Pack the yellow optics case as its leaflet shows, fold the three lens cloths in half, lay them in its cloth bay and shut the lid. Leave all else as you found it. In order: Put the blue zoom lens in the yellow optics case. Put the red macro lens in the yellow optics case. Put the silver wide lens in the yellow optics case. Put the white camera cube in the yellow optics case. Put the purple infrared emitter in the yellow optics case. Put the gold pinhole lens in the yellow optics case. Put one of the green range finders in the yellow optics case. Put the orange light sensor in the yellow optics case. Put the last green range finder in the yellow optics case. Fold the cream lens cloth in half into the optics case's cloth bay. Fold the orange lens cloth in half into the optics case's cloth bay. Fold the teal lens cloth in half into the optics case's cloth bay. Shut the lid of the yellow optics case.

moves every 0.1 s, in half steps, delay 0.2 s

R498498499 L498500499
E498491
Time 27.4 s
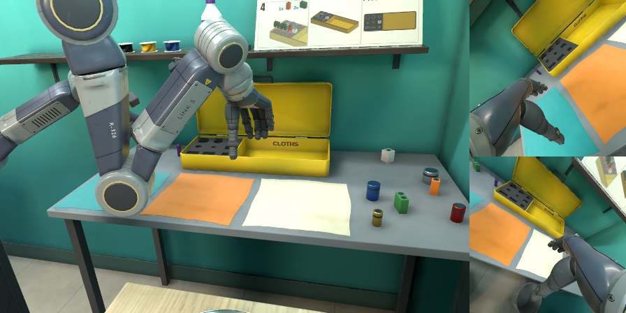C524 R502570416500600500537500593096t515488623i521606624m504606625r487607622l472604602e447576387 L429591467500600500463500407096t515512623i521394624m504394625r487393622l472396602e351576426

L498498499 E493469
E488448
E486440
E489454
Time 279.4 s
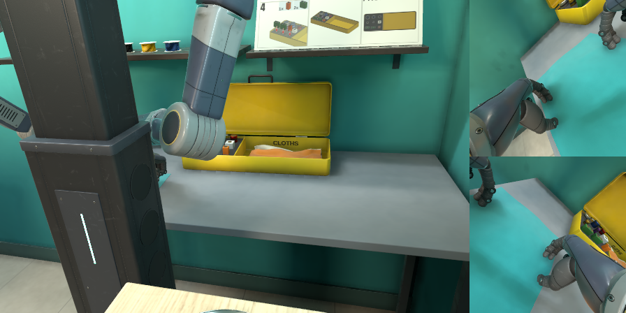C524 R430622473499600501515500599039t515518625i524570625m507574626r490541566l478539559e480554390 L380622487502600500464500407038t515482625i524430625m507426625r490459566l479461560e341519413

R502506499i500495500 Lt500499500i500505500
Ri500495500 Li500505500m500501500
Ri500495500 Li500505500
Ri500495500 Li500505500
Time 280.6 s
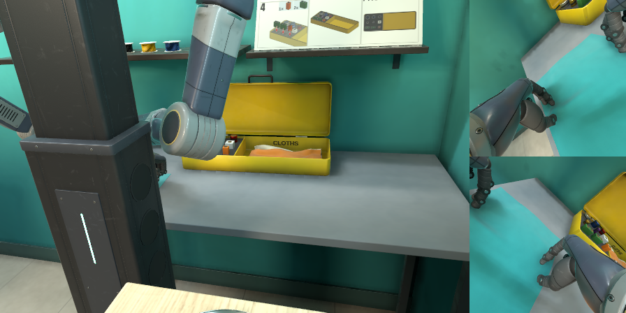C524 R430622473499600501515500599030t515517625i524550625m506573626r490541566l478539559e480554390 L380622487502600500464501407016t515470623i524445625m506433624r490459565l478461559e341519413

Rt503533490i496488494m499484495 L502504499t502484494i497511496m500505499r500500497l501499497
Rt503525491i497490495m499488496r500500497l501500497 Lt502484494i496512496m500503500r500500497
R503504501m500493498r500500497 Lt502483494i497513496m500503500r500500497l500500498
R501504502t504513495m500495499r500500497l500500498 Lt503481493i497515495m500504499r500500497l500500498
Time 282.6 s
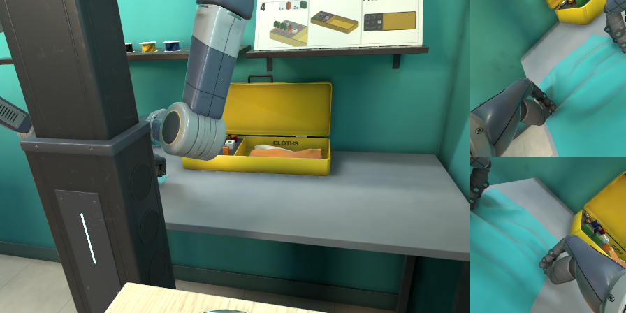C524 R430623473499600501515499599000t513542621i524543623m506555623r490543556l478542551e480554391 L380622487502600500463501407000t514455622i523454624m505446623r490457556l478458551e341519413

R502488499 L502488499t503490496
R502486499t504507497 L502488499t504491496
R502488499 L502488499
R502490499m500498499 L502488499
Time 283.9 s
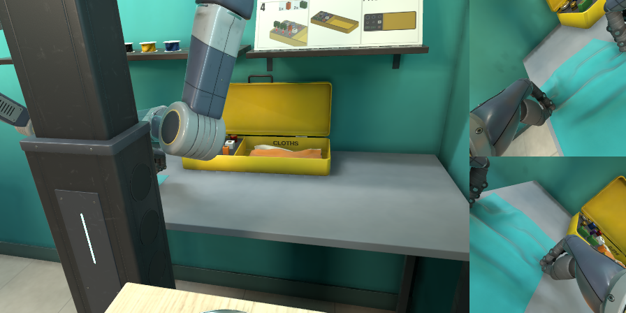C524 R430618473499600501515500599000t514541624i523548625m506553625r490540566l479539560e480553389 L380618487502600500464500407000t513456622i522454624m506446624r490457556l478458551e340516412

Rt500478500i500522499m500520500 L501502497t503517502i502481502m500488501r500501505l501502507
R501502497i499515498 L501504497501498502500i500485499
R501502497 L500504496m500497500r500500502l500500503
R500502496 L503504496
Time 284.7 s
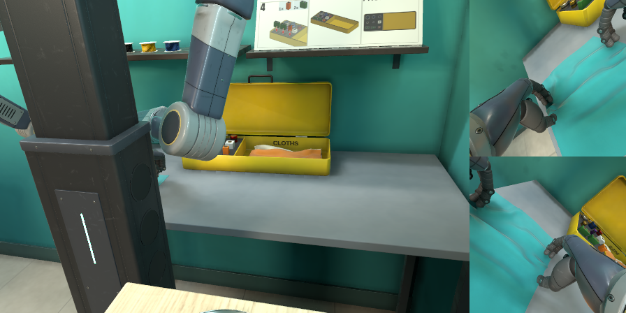C524 R430619472499600501515499599047t515516625i524578625m507578625r490540566l479539560e481553389 L380619486501600500464500407026t515474624i523433625m506433625r490459564l479461559e341517410

hold
R502500499
hold
hold
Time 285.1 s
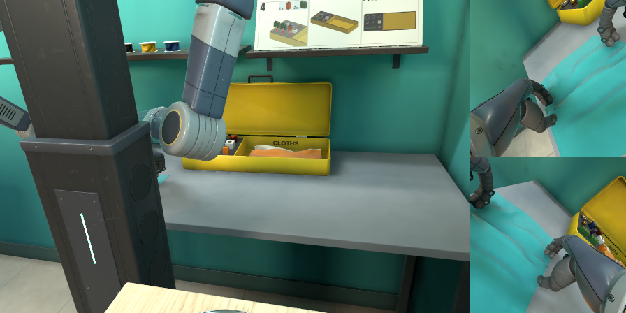C524 R430619472499600501515499599048t515515625i524578625m507578625r490540566l479539560e481553389 L380620485501600500465500406026t515474624i523433625m506433625r490460566l479461559e342518410

R502502499t500505500i500495500m500495500 L502500499503500501500
R502504499
R501506502i500499500m500499499 L499502498
R501506502t501509499i500497500m500496499r500500498l500501499 L500504500
R501508502t500501500i500499500m500499500r499500500l500501500 L500504500
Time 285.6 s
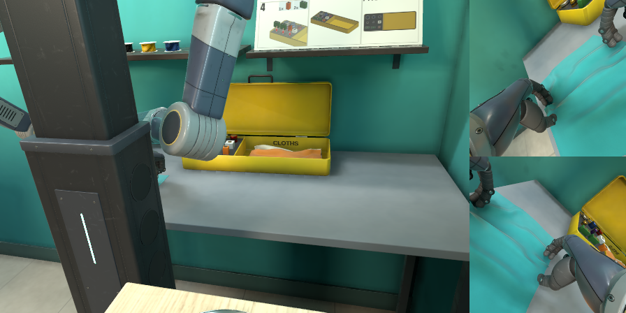C524 R430620472499600501515499599040t515519625i524574625m507574625r490540566l479539560e481553389 L380620485501600501465501406026t515474624i523433625m506433625r490460566l479461559e343519409

R501508502r500500501 L500504500
R501506502499500498500t500496500r500500501l500500501
L502502499
hold
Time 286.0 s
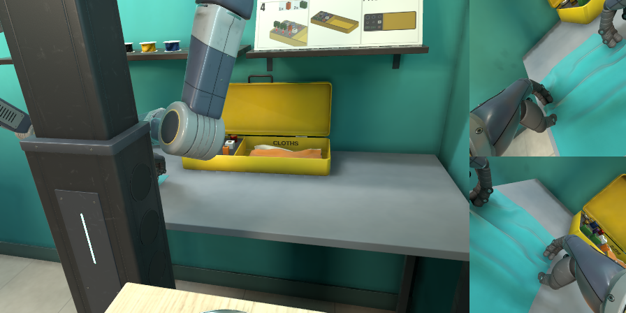C524 R430621473500600501515499599036t515522625i524573625m507573625r490540566l479540560e480553390 L379621486501600501465501406026t515474624i523433625m506433625r490460566l479461559e342519409

hold
R502500499 L502498499t500498500i500501500m500501500
Lt500493499i500503499m500503499r500499498l500499498
Lt500490498i500505499m500504499r500500497l501500497
R502500499 Lt500493498r500500497l501499497
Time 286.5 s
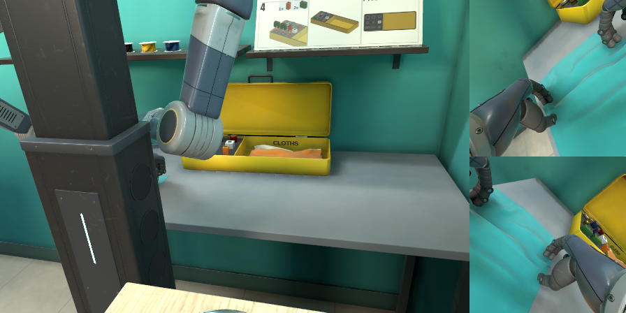C524 R430622473500600501515499599038t515520624i524573625m507573625r490540566l478539560e479553390 L379622486501600501465501406025t516473624i523433625m506433625r490460566l479461559e343519410

R502502499 L502502499t500506501i500497501m500497501r500500502l500500502
R502504499 Lr500500502l500500502
R502498499 L502498499r500500502
Lr500500501l500500501
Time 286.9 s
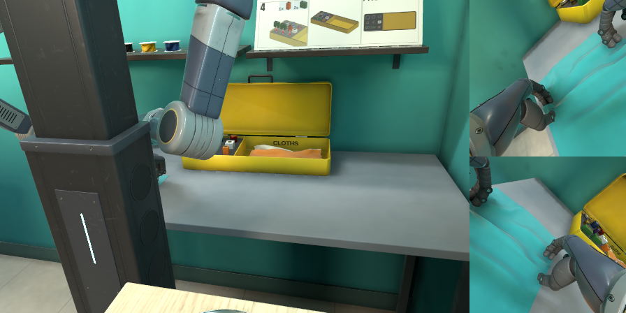C524 R430622473500600501515499599038t515520624i524573625m507573625r490540566l478539560e479553390 L379622486501600501465501406020t515470623i524435625m506434625r490460565l479461558e343519410

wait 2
L502498499
Li500499500
R502502499 L502502499
R502504499 L500504500
R502506499
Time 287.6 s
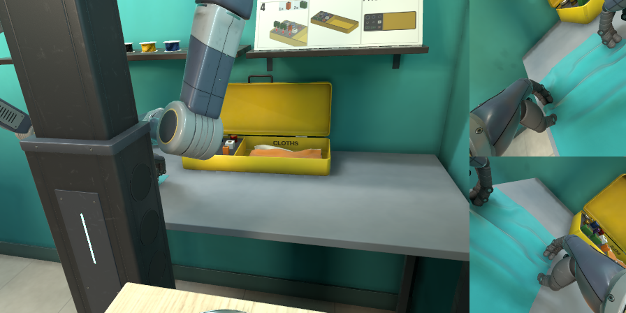C524 R430622473500600501515499599038t515520624i524573625m507573625r490540566l478539560e479553390 L380622486501600501465501406026t515474624i524433626m506432625r490460566l479461560e343519409

L502502499
L502504499
Lt499500501
R502504499 Lm501499500
Rt500505500i500496500m500495500 Lt500496500i500505500m500504500
Lt500494500
Ri500496500m500495500 L500502500i500505500m500505500
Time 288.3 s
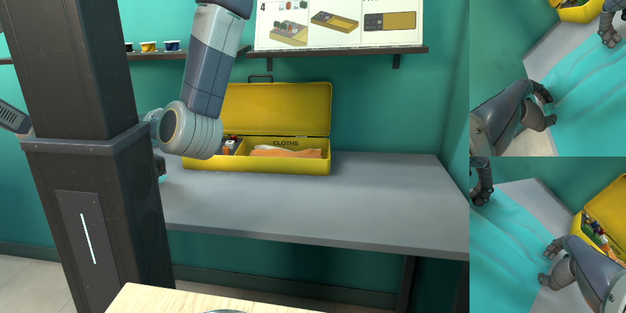C524 R430622473500600501515499599038t515520624i524573625m507573625r490540566l478539560e479553390 L380622486501600501465501406026t515474625i523432625m506432625r490460566l479461560e343519410

R503504501t500505500i500496500m500495500 Lt500494500i500506500m500505500
Ri500496500m500495500 Lt500493499i500505500m500505500
Rt500505500i500496500m500495500 Lt500497499i500506500m500505500
R504502503t501506500i500496500m500495500 Li500506500m500505500
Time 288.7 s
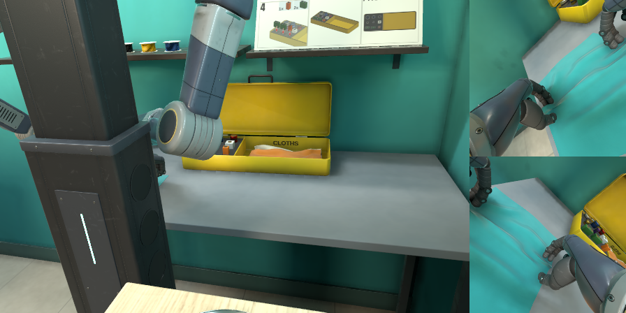C524 R430622473500600501515499599031t515522624i524568625m507568625r490540566l478539560e479553390 L379622485501600501465501406019t515472625i524439626m506438625r490460566l479461560e343519410

Rt501502500i500496500m500494500 Li500506500m500505500
R504504503i500495500m500494499 Li500507500m500506500
Ri500495500m500494499 Li500507499m500506500
Ri500495500m500495500 Li500507498m500506499
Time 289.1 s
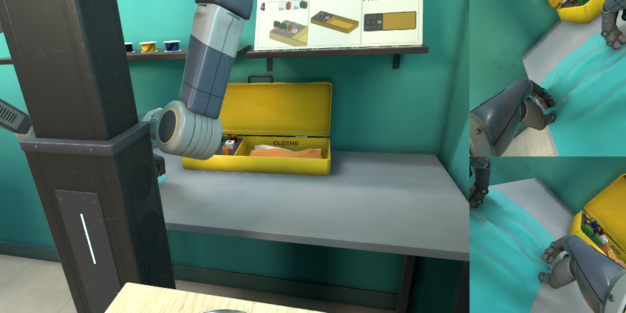C524 R430622473500600500515500599025t514523625i524563625m507562626r490540566l478539560e479553390 L380622486501600501465501406011t515470625i524445626m506443626r490460566l479461560e343519410

Ri500495500m500496500 Lt500494499i499505498m500503498
Ri500495500m500495500 Lt501487497i497507498m499505497r500500498l500500498
Ri500495500m500495500 Lt502481494i496509496m499507496r500500497l501500497
Ri500495500m500495500 L500504500t503481494i497509496r500500497
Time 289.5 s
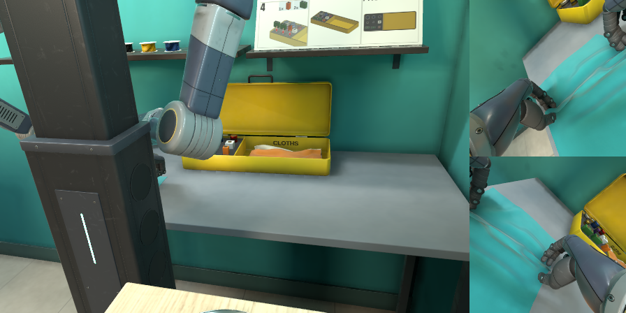C524 R430622473500600500515500599019t515522625i524557625m507556625r490540566l478539560e479553390 L380622486501600502465502406007t514471625i525450626m506448625r490460566l479461560e343519410

Ri500495500m500494500 Li498508497m500506497r500500497l501499497
Rt500506499i500495499m500497499 Lr500500497
Rt501514498i499496498m499496498r500500499l500500499 Lr500500497l500500498
Rt501519496i498494498m499493496r500500497l500500497 Lt502483494i497508496m499507497r500500497l500500498
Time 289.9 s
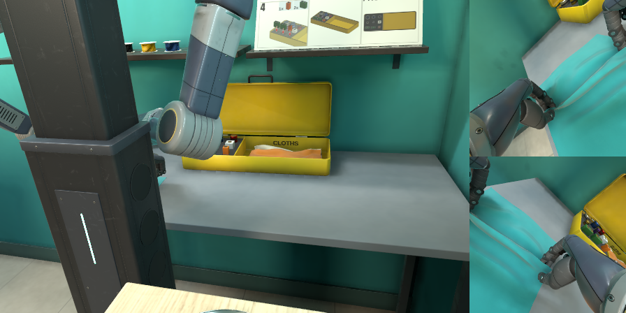C524 R430622473500600501515499599014t515522625i524551626m507550626r490540566l478539560e479553390 L380622486501600501465501406000t514465623i524452625m506450624r490460563l479460556e343519410

Rt502523494i498494497m499492496l501500497 Ll500500498
Rr500500497 Lr500499497l500499498
Rt502517495i498494498m498493497r500500497l501501498 Lt502484495l500499498
Rl501500498
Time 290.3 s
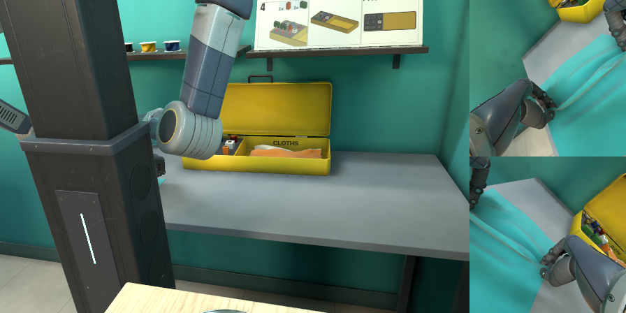C524 R430622473500600501515499599000t515532624i523546624m507546624r490540564l479540557e479553390 L380622486501600501465502406000t515465624i524452625m506450624r490460559l479460553e343519410

Rr500500497l500500498 Lr499499499l500499499
Rt502517495l500500498 Lt502484495
R503500501r500501497l500500498 L501502497r500499499
R503498501l500501498 L501498497r500498499
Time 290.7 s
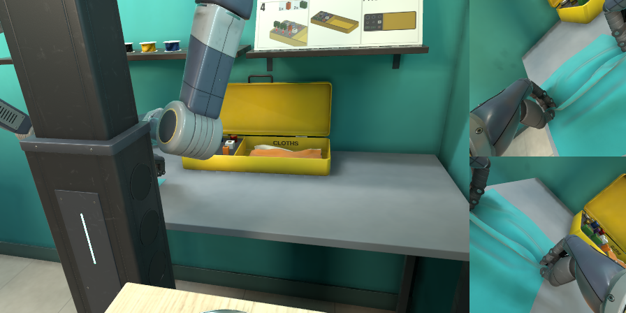C524 R430622473500600501515499599000t515533624i523546624m504545624r490540561l479540555e479553390 L380622486501600501465502406000t515465624i524452625m506450624r490459557l478459551e343519410

R503494501i498493497m501493497r500501498l500501498 L502494499
R503488501 L502488499
R502482499501500502500t501517494r500501499l500501499 L503482501
R502478499t501518494m499493496l500501499 L501478502499500498500
